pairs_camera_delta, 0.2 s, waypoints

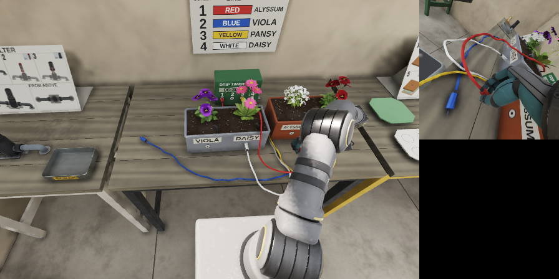R 362 45 791, 1 61 79, -100 -7 6, 9, tips 11 28 104, 20 49 105, 4 51 104. Base. Head -3 53. Camera 1557, 0 -60 -80

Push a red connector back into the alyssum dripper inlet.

position x=-2 y=-19 z=+18 rotation rx=+9.0 ry=-3.6 rz=-4.8 grip=-9 thumb thumb_x=+2 thumb_y=+18 thumb_z=-6 index index_x=-2 index_y=-11 index_z=-4 middle middle_x=+0 middle_y=-8 middle_z=-4 | base forward=+0 left=+0 turn_left=+0.0
